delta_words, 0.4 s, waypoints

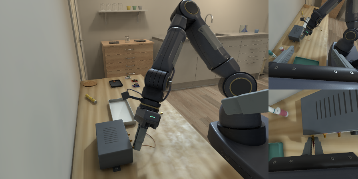R -2 383 435, -33 85 -42, -23 36 90, 7. L 176 99 209, -27 56 78, 92 -8 37, 110. Camera 431, -1 39 92, 100 3 0

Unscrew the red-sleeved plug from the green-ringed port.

R right 1 down 1 near 2 tipaway 31 tipleft 8 close 7 L left 1 near 1
